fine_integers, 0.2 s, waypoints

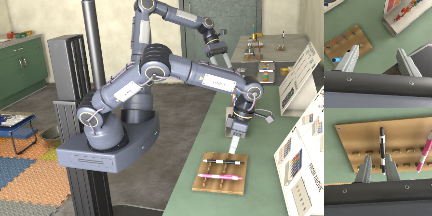R 547 -141 72, -26 -1 -97, 8 -100 -1, 24. L 412 414 215, 43 -30 -85, -57 -82 0, 70. Base. Camera 734 -1239 640, -35 87 -34, 94 34 -8
54706,-14053,7232,-31102,-1213,4113,2356,41176,41440,21481,27372,-8579,7854,7012,0,0,0

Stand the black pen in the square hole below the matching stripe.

54864,-15115,6530,-31063,-1175,5490,2356,41138,41469,21471,27367,-8582,7852,6993,5,-1,0
